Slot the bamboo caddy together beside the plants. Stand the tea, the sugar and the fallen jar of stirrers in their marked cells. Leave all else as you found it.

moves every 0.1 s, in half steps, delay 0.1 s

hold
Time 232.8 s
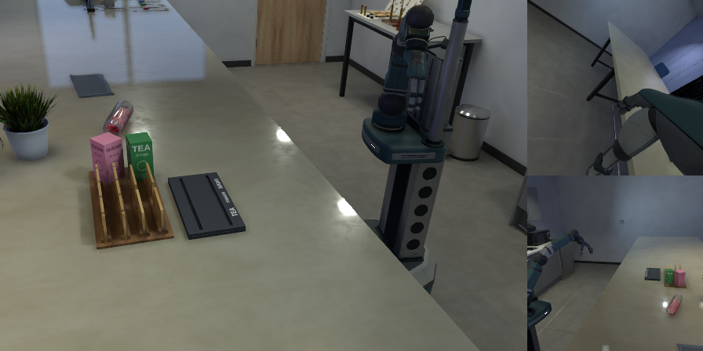C529 R612627600500600500479500402096t515488623i524605624m506606625e631614708

hold
Ri501500500
Ri502500500m501500500
Rm502500500
Rm502500500
hold
Ri501500500
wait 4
Re501490506
Re501482508
Re502476511
Re502476511
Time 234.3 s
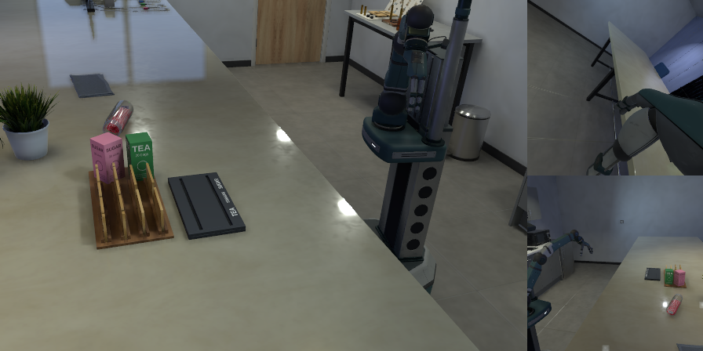C529 R612627600500600500479500402096t515488623i524605624m506606625e631611709

R500502500e503472512
Re503470512
Re502466514
Re502462514
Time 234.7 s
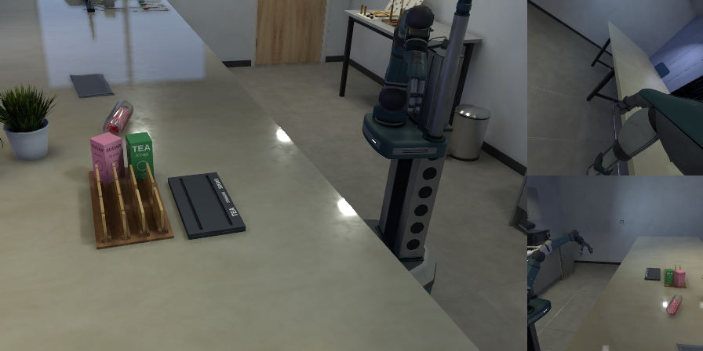C529 R612628600500600500479500402096t515488623i524605624m506606625e631607711

Re503460512
Re503458512
Re502456511
Re502454511
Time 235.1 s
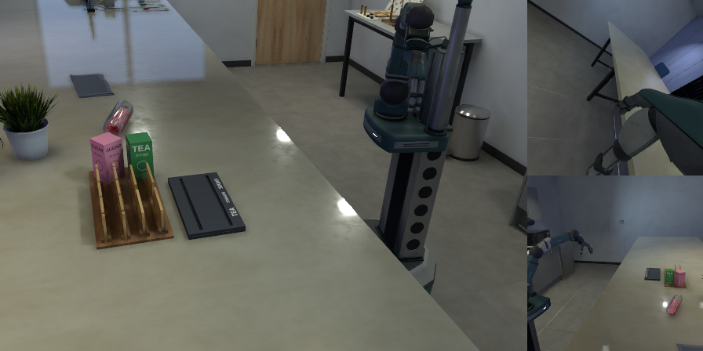C529 R612627600500600500479500402096t515488623i524605624m506606625e632596714

Re503454510
Re501454508
Re501454508
Re501454506
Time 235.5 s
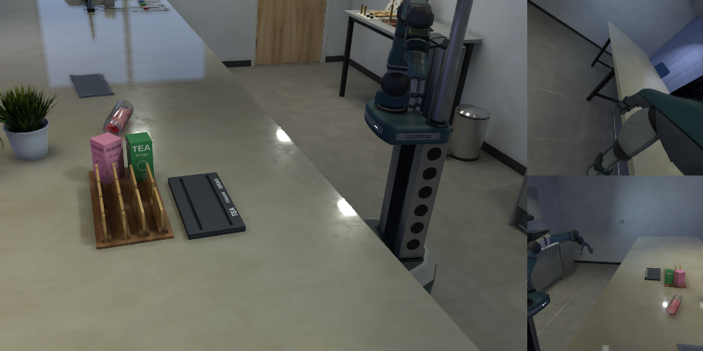C529 R612628600500600500479500402096t515488623i524605624m506606625e632589715

Re502454504
Re500454503
Re500456503
Re500458500
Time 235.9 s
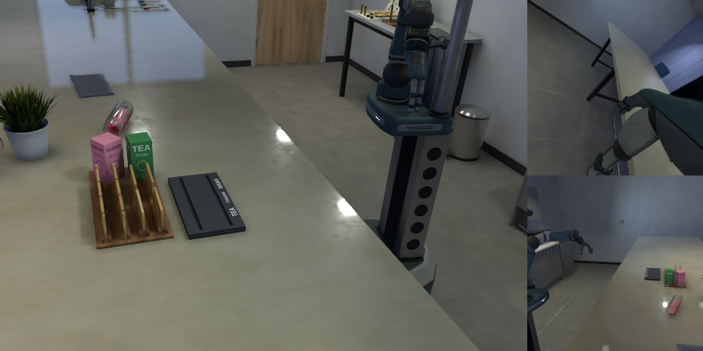C529 R612628600500600500479500402096t515488623i524605624m506606625e633579716

Re500458500
Re498458499
Re500458497
Re500458497
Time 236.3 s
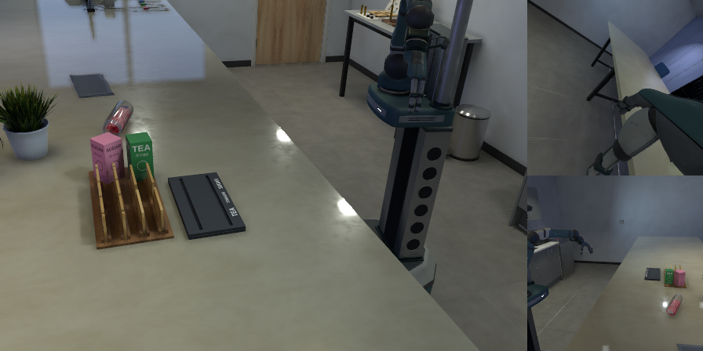C529 R612628600500600500479500402096t515488623i524605624m506606625e633568716

Re498458496
Re499460494
Re499462494
Re499462494
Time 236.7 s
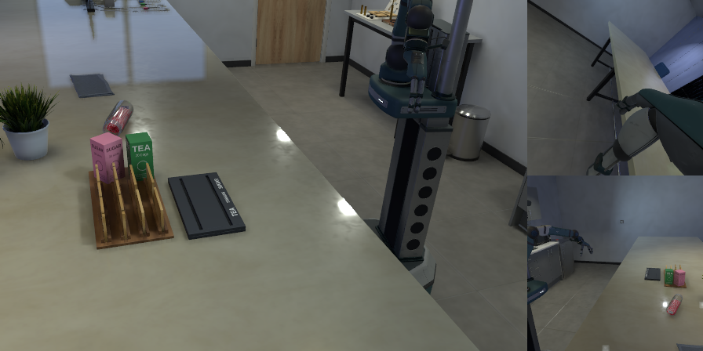C529 R612628600500600500479500402096t515488623i524605624m506606625e632559715

Re497462493
Re499462492
Re499462492
Re499466492
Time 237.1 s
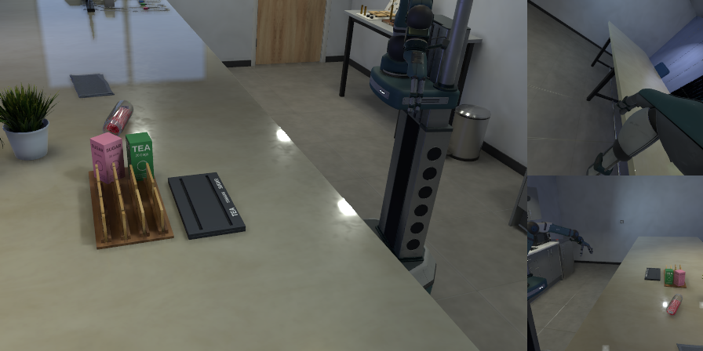C529 R612628600500600500479500402096t515488623i524605624m506606625e632553713

Re497472493
R499498502e499478494
Re499482494
Re498484496
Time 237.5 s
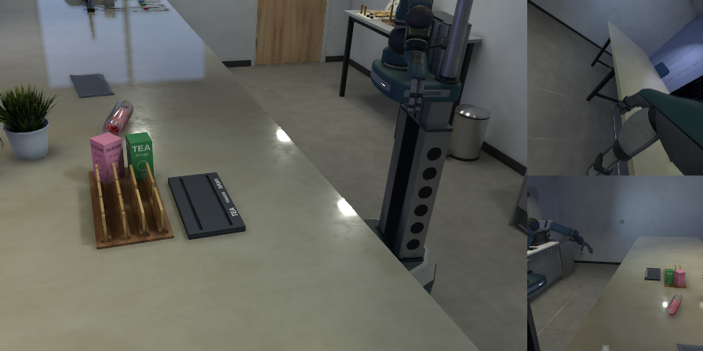C529 R612628600500600500479500402096t515488623i524605624m506606625e632547712

R500498500
Re500490497
hold
hold
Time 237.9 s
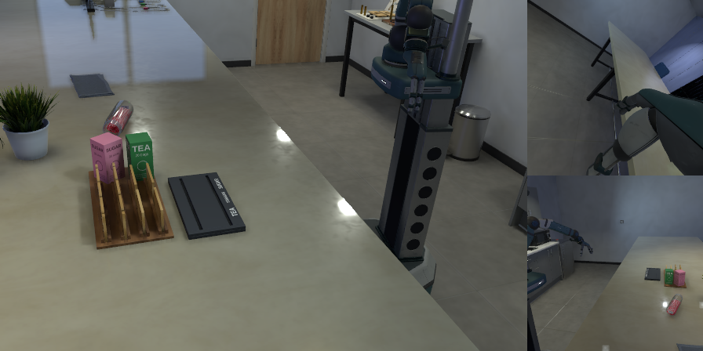C529 R612627600500600500479500402096t515488623i524605624m506606625e631545711

hold
hold
R483500520500504500500t500504501i500494501m500495500
R462502542500508500500t500511501i500485501m500488500
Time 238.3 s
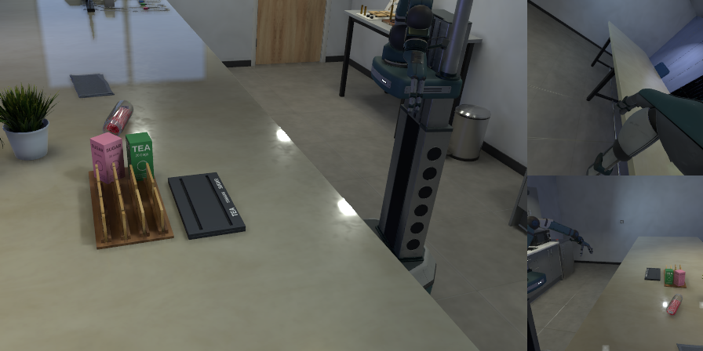C529 R612628601500600500479500402096t515488623i524605624m506606625e631544711

R443504562499512502500t500512501i500486501m500488500
R430506576500514503500t500513500i500489500m500488500
R426506582502516501500t500511500i500489500m500488500
R423506583502516501500t500512500i500489500m500488500
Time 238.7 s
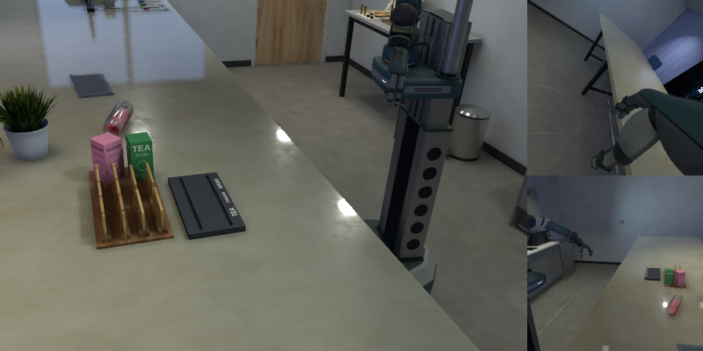C529 R598629616499600500469500405069t515504624i524587626m506590625e629539721

R422508584502518501500t500513500i500489500m500488500
R421508586500518503500t500511500i500488500m500488500
R424508588500518503500t500510500i500488500m500488500
R427508590502520501500t500509500i500487500m500488500
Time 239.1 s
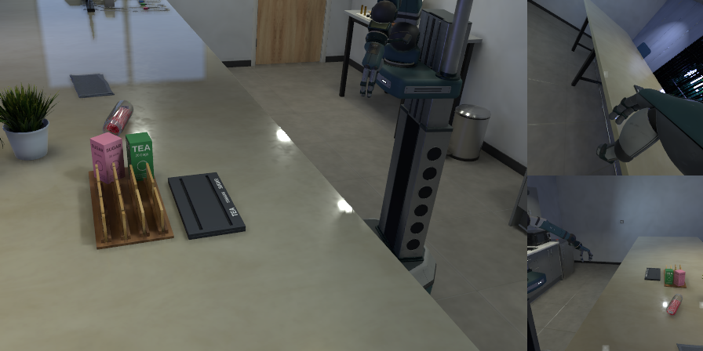C529 R585631631498600500458499409044t515516624i524574626m506576625e629537728

R430508593503520502500t500509500i500494500m500489500
R432508594503520502500t500510500i500495500m500495500
R434510598503520502500t500500499m500499500
R437510600502522501500t501508498i499493498m500495498
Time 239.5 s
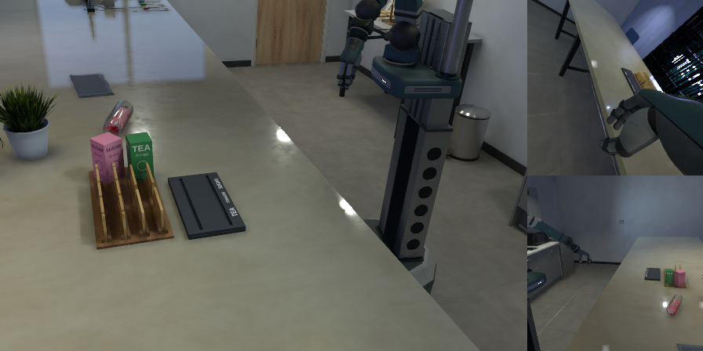C529 R571633650497600501445500416023t515527625i524565626m506565626e629535737

R443508602502522501500t500503500i500499500m500498500
R448510606503522502500t501510498i499496498m500495498
R451510608503522502500t501517495i499492498m500493497
R454510608503524502500t500501500i500499500m500499500
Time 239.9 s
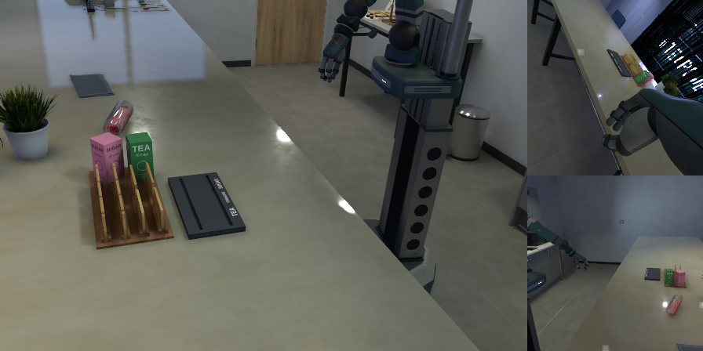C529 R561635671497600503433500426013t516533623i523560624m506562624e631533744

R456510609503524502500t500504499i500499500m500497500
R457510610503524502500t499490504i501507502m500505503
R461510612503526502500t499493502
R467512614503526502500m500504501
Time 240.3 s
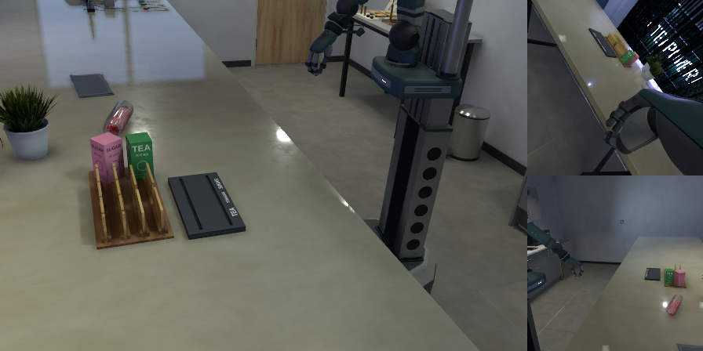C529 R553637693496600505421500439010t516535623i523560625m506561625e635532750

R471512615503526502500
R473512616503528502500
R477512617504528501500
R482512618504528501500
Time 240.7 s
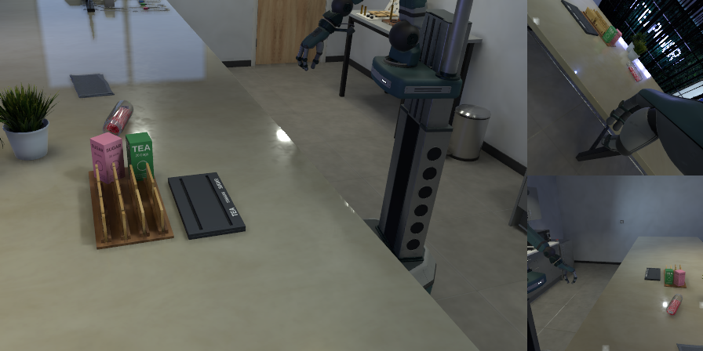C529 R547640716496600506410499456017t515531624i524563626m506563625e638532753

R484512617504528501500
R488512619504528501500
R491512622504530501500
R495514620504530501500
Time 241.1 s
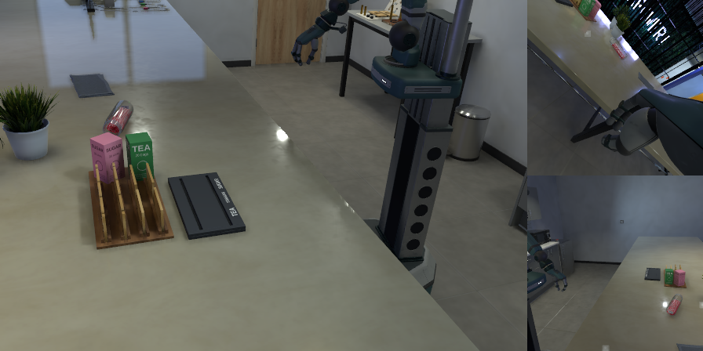C529 R545643742498600509403500478018t515531624i524563626m506563625e640532754

R496514618504528501500
R497512614504528501500
R500510596504522501500
R502508573503516500500
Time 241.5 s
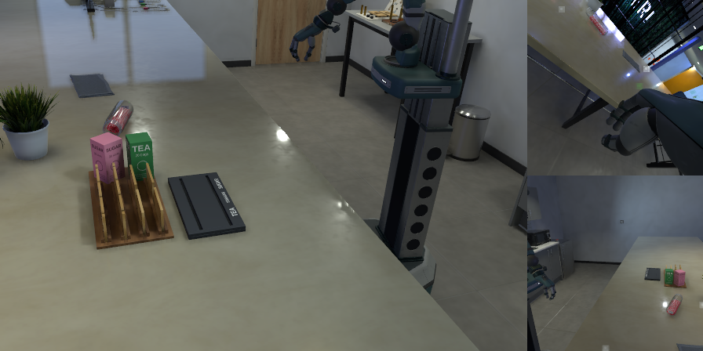C529 R545645761499599511400500495018t515531624i524563626m506563625e638532754

R501504543503510500500
hold
R500498507
hold
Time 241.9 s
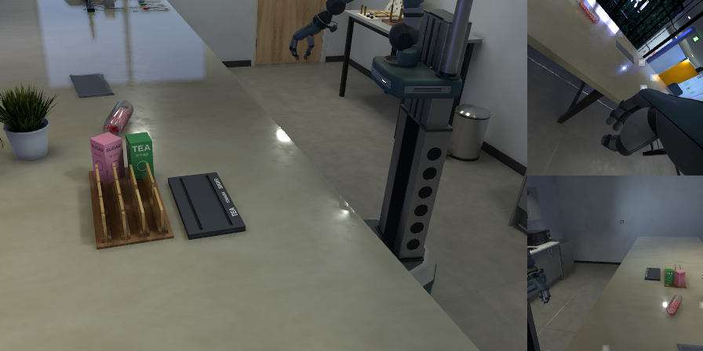C529 R545646768500599512400500501018t515531624i524563626m506563625e636532754

hold
hold
B501500502
B503500507
B506500515
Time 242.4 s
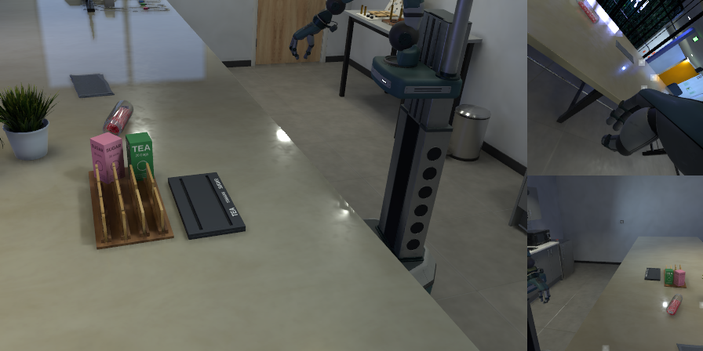C529 R545646768500599513400500501018t515531624i524563626m506563625e636532754

B509500524
B512500532
R500500497 B516501540
B519501547
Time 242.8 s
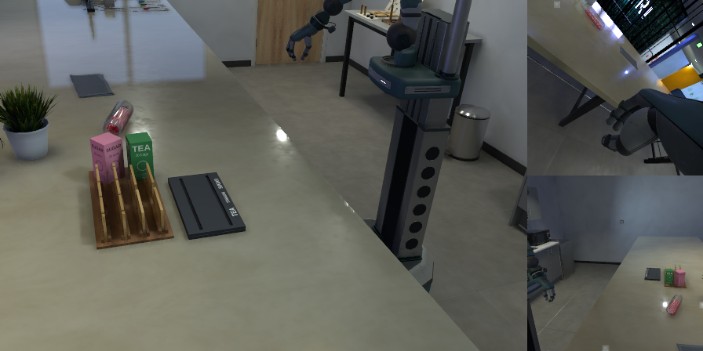C529 R541646761499599513400500495018t515531624i524563626m506563625e633532753

B521501553
R498500499500500500500 B523501558
B526502565
B528502571
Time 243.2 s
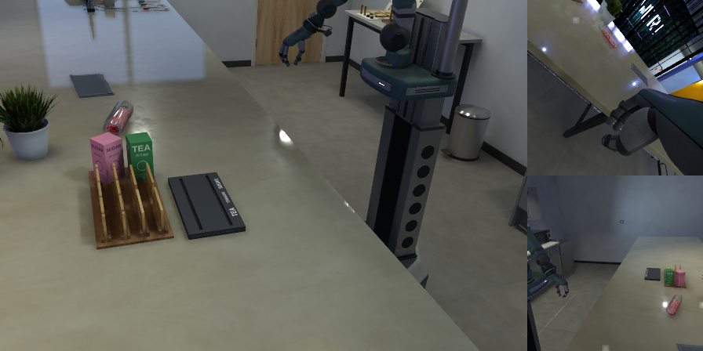C529 R533646741497599512402500479018t515531624i524563626m506563625e626532747

B530502574
B531502576
B532502581
R501500498 B533503584
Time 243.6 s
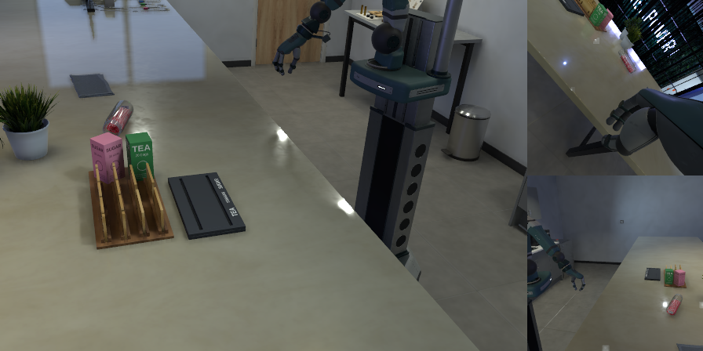C529 R527646712495599511409500459018t515531624i524563626m506563625e616532738

B534503585
B534503585
B534503584
B534503583
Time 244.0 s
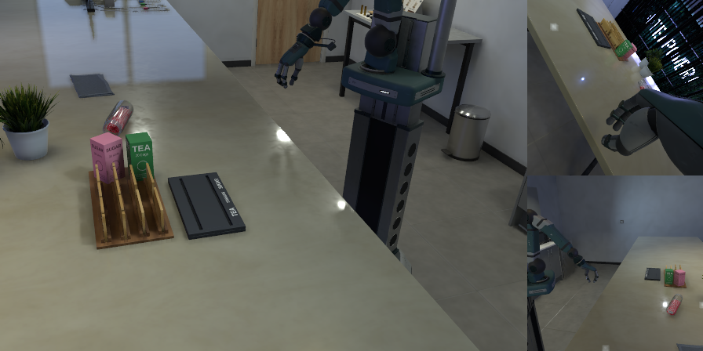C529 R529646673492599509424500435018t515531624i524563626m506563625e607532721

B533503582
B532503580
B530503576
B529502571
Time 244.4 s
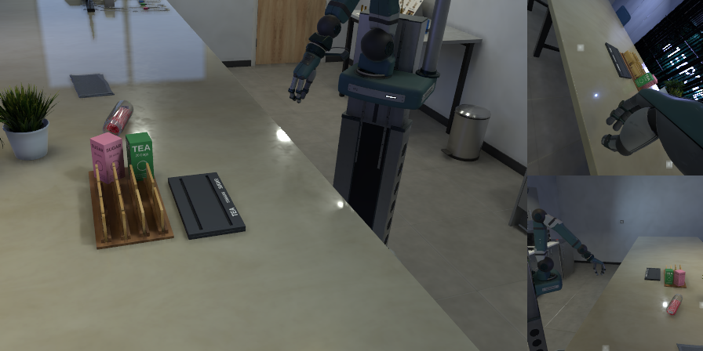C529 R538646645490599508440500420018t515531624i524563626m506563625e604532710

R500500500 B527502567
B525502562
B523502557
B520502550
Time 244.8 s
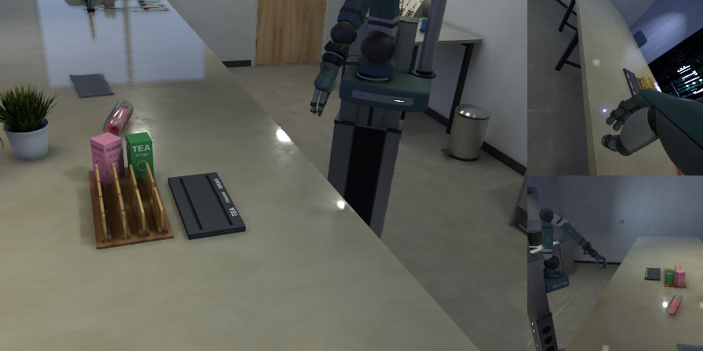C529 R551646620489599505457500410018t515531624i524563626m506563625e603532698

B517501543
R499500502 B514501536
B512501529
B508501522
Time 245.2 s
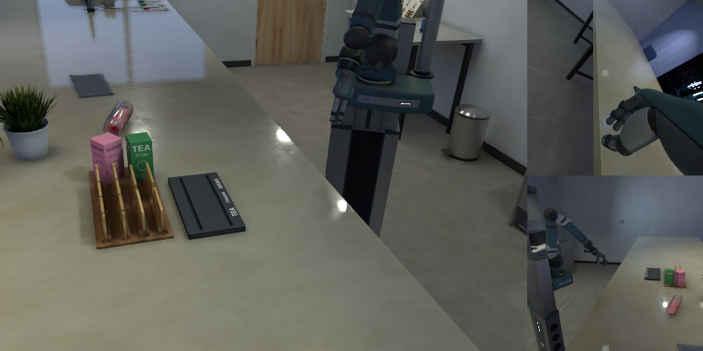C529 R563646606488599504469500405018t515531624i524563626m506563625e604532690

B505501514
hold
B505501503
B511501501
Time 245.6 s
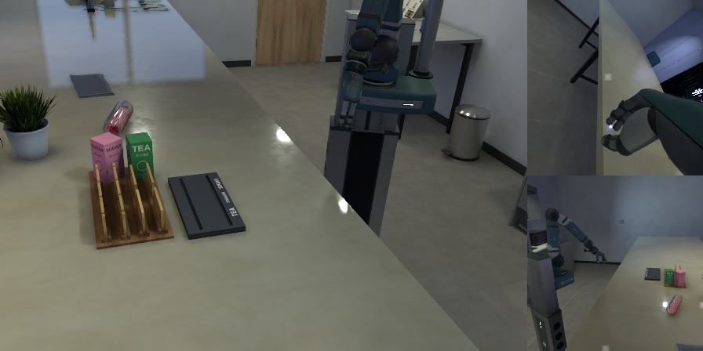C529 R567646602488599503473500404018t515531624i524563626m506563625e604532687

B519501501
R498502496 B526501499
B534501497
B541500496
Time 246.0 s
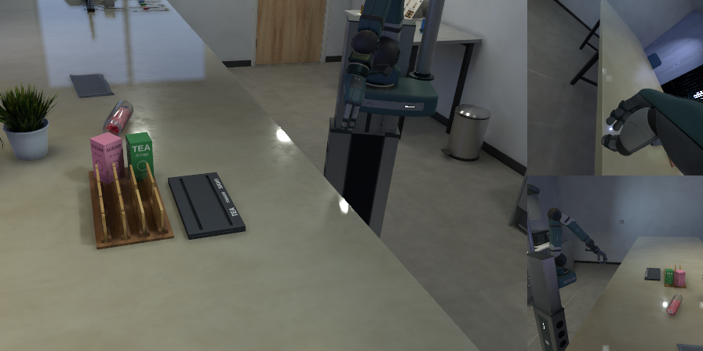C529 R568646595488599503475500403018t515531624i524563626m506563625e604532680

B548500496
B553500497
B558500498
B563500499
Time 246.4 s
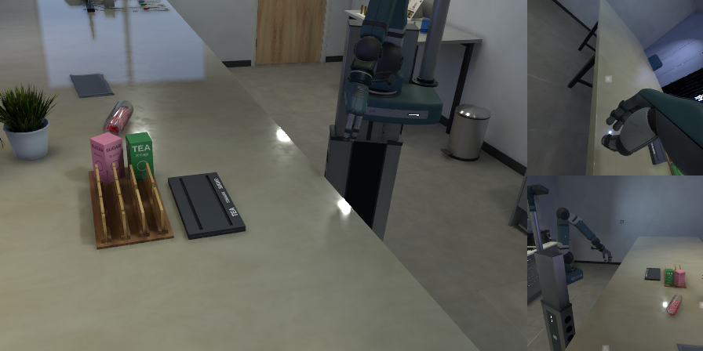C529 R566646575488599503475500403018t515531624i524563626m506563625e602532660

B567499500
B570499500
B572499501
B573499503
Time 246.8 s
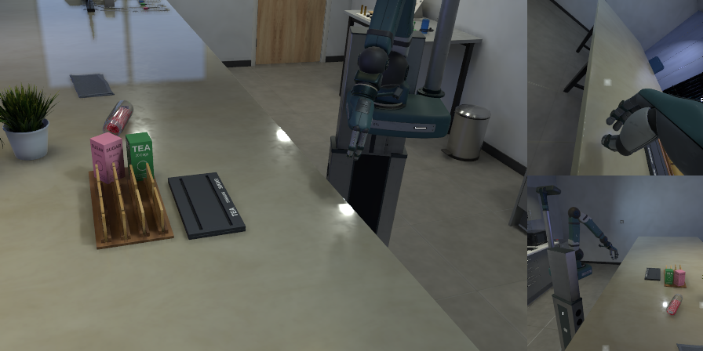C529 R565646543488599503476500403018t515531624i524563626m506563625e600532625

B574499504
B574499505
B573500506
B571500506
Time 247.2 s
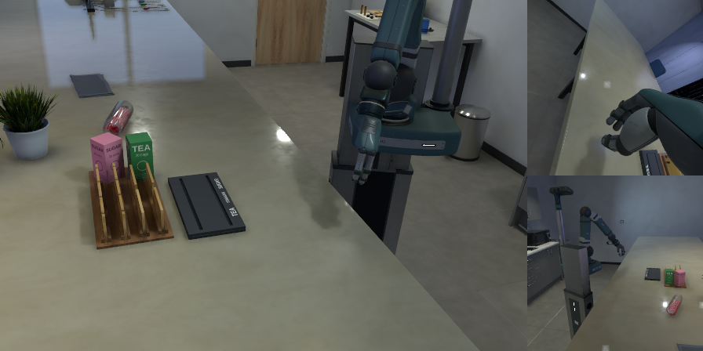C529 R564646516488599503477500403018t515531624i524563626m506563625e598532602

B568500505
B564499504
B561500505
B556500505
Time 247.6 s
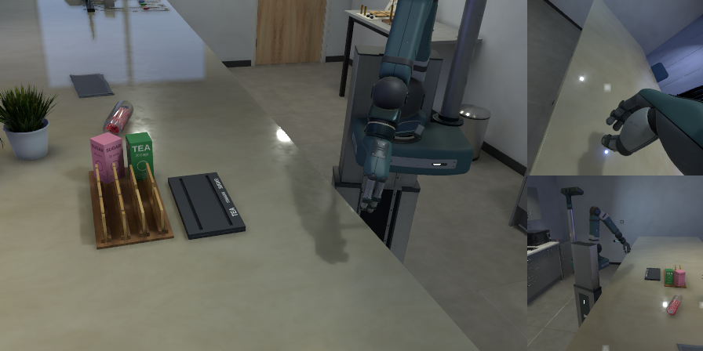C529 R563646486488599503478500402018t515531624i524563626m506563625e597532573

B550500504
B543500503
B537500503
B530500502
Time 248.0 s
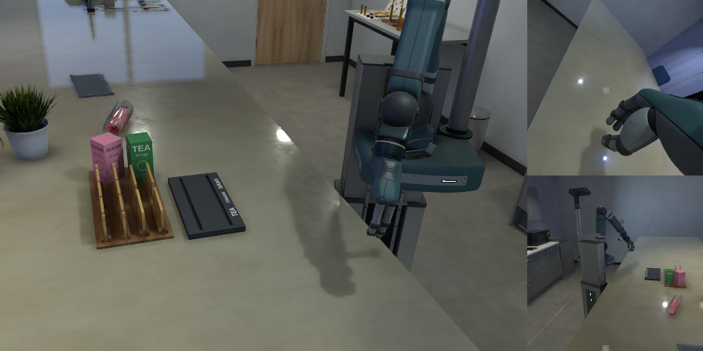C529 R564646462487599503479500402018t515531624i524563626m506563625e596532547

B523500501
B515500501
R500498503 B508500501
hold
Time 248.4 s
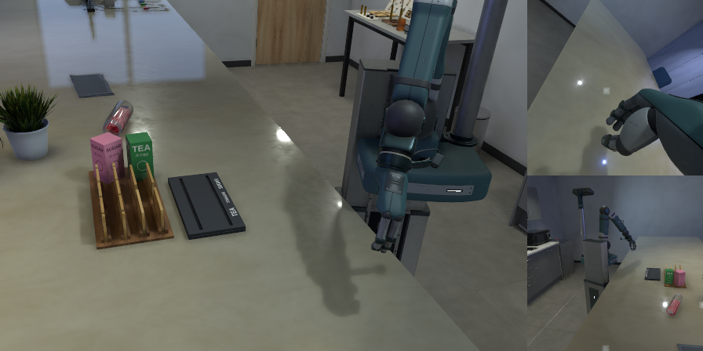C529 R563646453487599503480500402018t515531624i524563626m506563625e596532541

hold
hold
hold
R475500507500508500500
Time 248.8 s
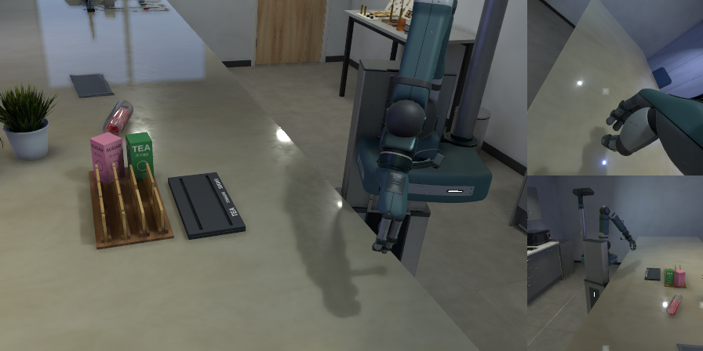C529 R564646453487599503480500402018t515531624i524563626m506563625e596532540

R447498519500516500500
R423496528500524500500
R405494535500528500500
R396494538500530500500
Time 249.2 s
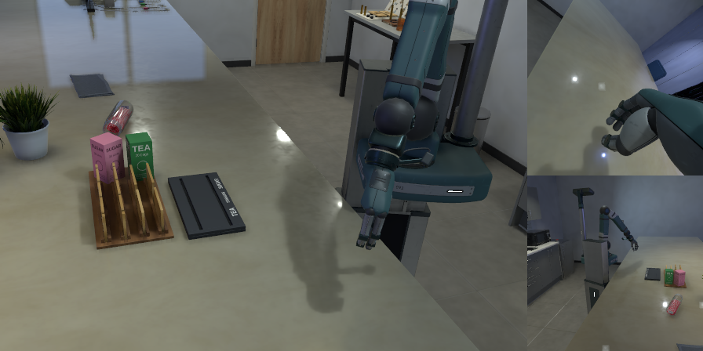C529 R555645456488599504470500405018t515531624i524563626m506563625e595532540

R392496540502530501500
R389496541502530501500
R389496541502530501500
R389496541500528503500
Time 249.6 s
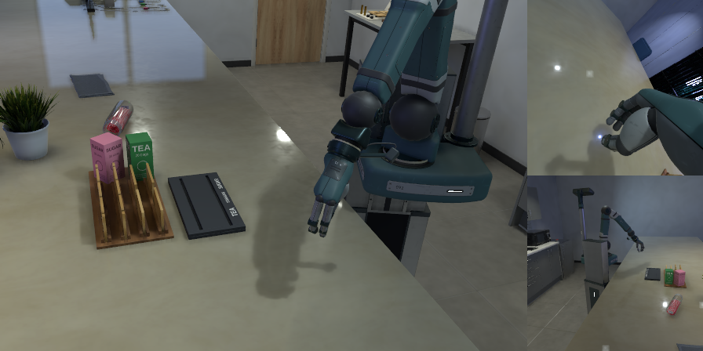C529 R534644464489599506450500414018t515531624i524563626m506563625e592532538

R390496544500526503500
R390496544502526501500
R390496544500524500500
R390494544500524503500
